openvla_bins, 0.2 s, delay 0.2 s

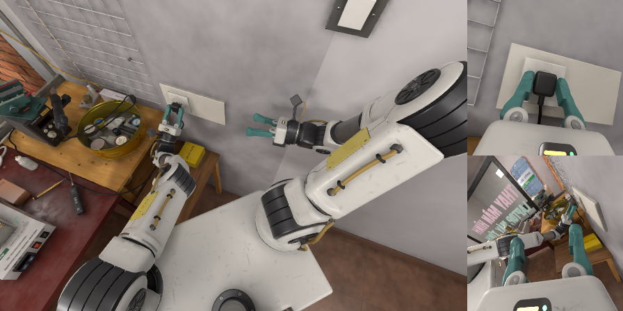R 58 -87 619, -95 -23 21, 30 -57 76, 72. L -220 -171 834, 30 -94 -15, 93 32 -17, 32. Camera 983, 0 -48 -88

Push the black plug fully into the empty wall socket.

128 128 128 128 128 128 255 130 126 130 128 128 128 1
